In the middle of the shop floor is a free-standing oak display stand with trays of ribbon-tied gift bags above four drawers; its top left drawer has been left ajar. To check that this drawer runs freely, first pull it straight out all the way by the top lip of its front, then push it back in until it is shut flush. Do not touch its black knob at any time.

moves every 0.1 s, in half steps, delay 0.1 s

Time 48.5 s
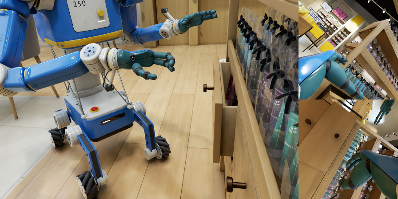C526 R509556405559520421581476554046t515516624i521577625m504577625e378561431 L548536491503486401402521494096t515512623i521394624m504394625e470565597

R559510499591500485500
R559512499589502487500
R559514501588504488500
R561514503589504489500
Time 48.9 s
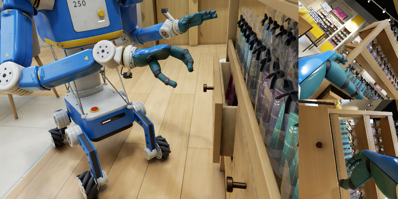C526 R522560405562557447576440525046t515516624i521577625m504577625e391562430 L548536491503486401402521494096t515512623i521394624m504394625e470565597

R554512504581504492500
R547508505569504495500
R530504505547504497500
R513500505
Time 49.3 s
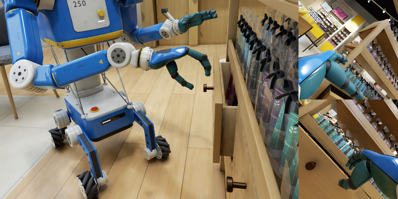C526 R533564408565574482573433486046t515516624i521577625m504577625e403561431 L548536491503486401402521494096t515512623i521394624m504394625e470565597

hold
hold
R499496499500500500500
hold
hold
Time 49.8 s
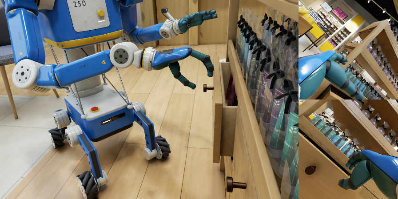C526 R534564408565575485573433483046t515516624i521577625m504577625e405561432 L548536491503486401402521494096t515512623i521394624m504394625e470565597

hold
hold
R499496501
R496494501
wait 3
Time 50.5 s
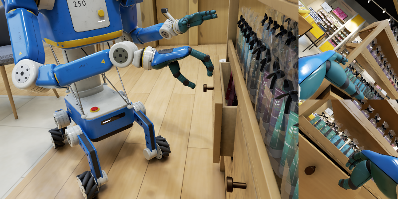C526 R534563408565575485573433483046t515516624i521577625m504577625e405561432 L548536491503486401402521494096t515512623i521394624m504394625e470565597

R527504502499500499500
R552512503500500497500
R557516499500500497500
R541520494
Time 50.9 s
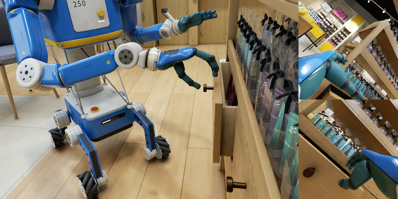C526 R539565408566574485572433483046t515516624i521577625m504577625e410560433 L548536491503486401402521494096t515512623i521394624m504394625e470565597

R523526495499500499500
R510532499
R500532500
R496530501
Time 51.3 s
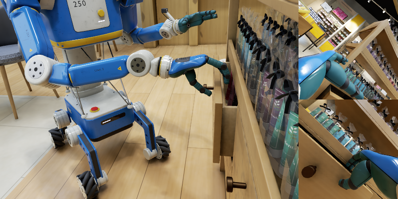C526 R545571407566573484572432484046t515516624i521577625m504577625e415559434 L548536491503486401402521494096t515512623i521394624m504394625e470565597

R489520503
R482510504
R470500506
R459500509i500498500
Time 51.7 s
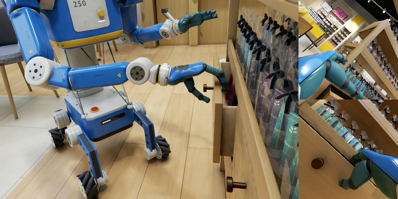C526 R543575407566573484571432483047t515516624i521579625m504577625e413560435 L548536491503486401402521494096t515512623i521394624m504394625e470565597

R440498513i500496500
R422498516501500501500i500495500
R409498520i500494500
R403498520500500503500i500493500
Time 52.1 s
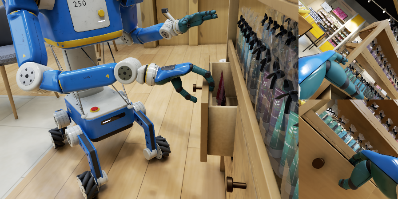C526 R533576410566574484572432483048t515516624i521581625m504578625e403565436 L548536491503486401402521494096t515512623i521394624m504394625e470565597

R403498520i500493500m500499500
R408498522i500493500
R416500519501498501500i500493499
R429500515i500493499
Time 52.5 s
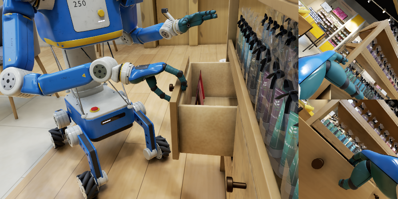C526 R514575414565574484573433483047t515516624i521579626m504577625e385568440 L548536491503486401402521494096t515512623i521394624m504394625e470565597

R446500513501500501500
R462500509500500503500
R480500505
Ri499494500
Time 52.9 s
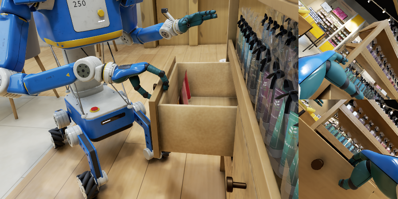C526 R503575417564575485573434483046t515516624i521577625m504577625e374568441 L548536491503486401402521494096t515512623i521394624m504394625e470565597

hold
hold
R500480500i500491499
R501460499
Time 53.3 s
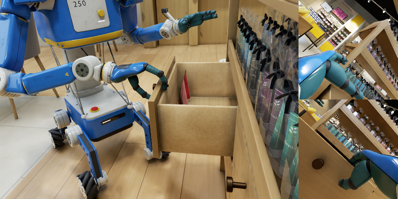C526 R503575417563576485574435483047t515516624i521579626m504578626e374568441 L548536491503486401402521494096t515512623i521394624m504394625e470565597

R489450503500500500500i500492499
R470456506501500501500
R453476512501500504500i500501500
R444498514i500505501
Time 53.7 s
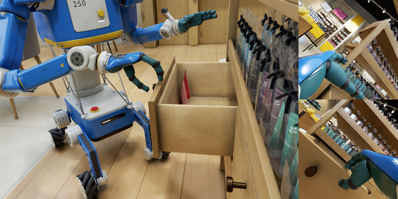C526 R499567418563577485575436483042t515516624i521570625m504577625e373566439 L548536491503486401402521494096t515512623i521394624m504394625e470565597

R454520510i500506501
R473534506500500500500
R491540503
R504536499
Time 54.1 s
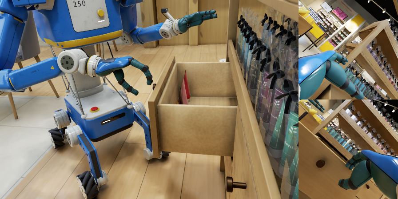C526 R491572420561578486576437482045t515516624i521576626m504577625e364565442 L547536491503486401402521494096t515512623i521394624m504394625e470565597

R514522498
R524512496
R537502492
R550500488499500499500
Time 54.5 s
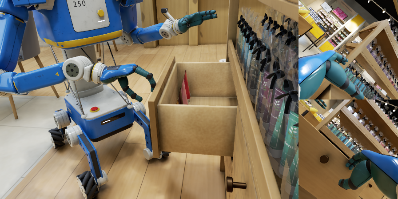C526 R495577419562577486575437482045t515516624i521577626m504575625e366567443 L547536491503486401402521494096t515512623i521394624m504394625e470565597

R571500485500500497500m500503500
R584500481500500497500
R595500478499500496500m500504501
R601498478m500504501
